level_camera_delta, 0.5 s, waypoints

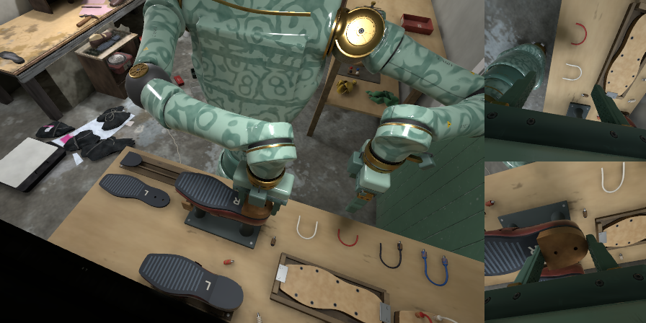R 55 501 241, 0 100 -1, 95 -1 -33, 64. L 281 492 276, 0 100 0, -34 0 -94, 88. Base. Camera 1498, 3 81 58, 100 -3 0

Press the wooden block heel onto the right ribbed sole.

R499498500501500500490 L500500498500500500500 B500500500
